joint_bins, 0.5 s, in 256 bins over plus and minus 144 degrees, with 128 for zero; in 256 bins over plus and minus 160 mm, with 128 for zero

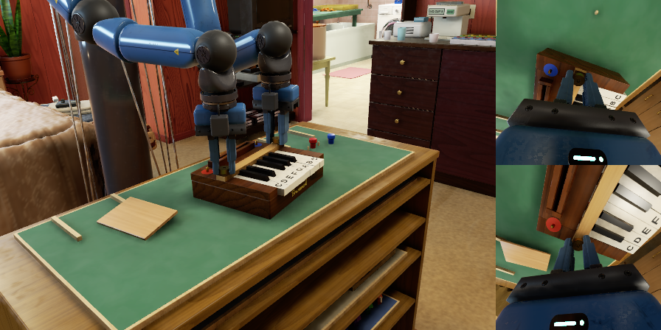R joints -31 43 44 0 -87 56, 589 85 94, 0 0 -100, 44 90 0, 21. L joints 6 10 98 0 -107 -57, 489 260 92, 0 0 -100, 78 63 0, 22. Torso joints 703. Base. Camera 1330 -205 423, -84 39 -38, 44 90 -5

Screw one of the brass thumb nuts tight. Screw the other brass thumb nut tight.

128 128 128 128 128 128 93 128 128 128 128 128 128 92 128 128 128 128
